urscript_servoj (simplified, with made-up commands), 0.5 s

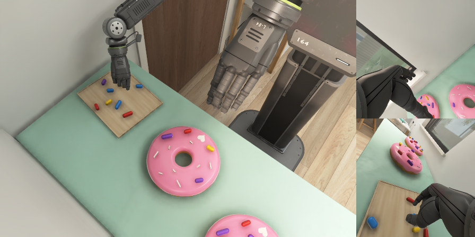R joints 6 73 -16 75 112 -59 -77, 444 -501 895, 6 -4 -100, 62 79 1, 13, tips 13 22 104, 13 57 105, 5 37 62, -8 34 55, -18 33 49. L joints 147 -4 -120 73 120 -69 65, 515 -90 1325, 0 0 -100, -100 0 0, 81, tips 13 10 103, 18 -89 104, 3 -90 105, -11 -90 102, -24 -88 86. Torso joints 785. Base. Camera 783 14 1683, -38 -31 -87, -63 77 1
right: servoj([0.1075, 1.2697, -0.2865, 1.3121, 1.9507, -1.0261, -1.3522])
right: rq_move(215)
right: set_thumb([0.013, 0.022, 0.104])
right: set_index([0.013, 0.057, 0.105])
right: set_middle([0.005, 0.037, 0.062])
right: set_ring([-0.008, 0.034, 0.055])
right: set_little([-0.018, 0.033, 0.049])
left: servoj([2.5622, -0.0617, -2.0894, 1.2665, 2.0969, -1.2012, 1.1361])
left: rq_move(0)
left: set_thumb([0.013, 0.010, 0.103])
left: set_index([0.018, -0.089, 0.104])
left: set_middle([0.003, -0.090, 0.105])
left: set_ring([-0.011, -0.090, 0.102])
left: set_little([-0.024, -0.088, 0.086])
set_torso([0.785])
set_base([0.000, 0.000, 0.0000])

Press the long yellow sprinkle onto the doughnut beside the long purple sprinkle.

right: servoj([0.0698, 1.1728, -0.2180, 1.0390, 1.9781, -1.0040, -1.6609])
right: rq_move(214)
right: set_thumb([0.013, 0.021, 0.104])
right: set_index([0.014, 0.057, 0.105])
right: set_middle([0.006, 0.037, 0.062])
right: set_little([-0.018, 0.033, 0.050])
left: servoj([2.5626, -0.0601, -2.0900, 1.2687, 2.0963, -1.2004, 1.1364])
set_base([0.000, 0.000, -0.0001])
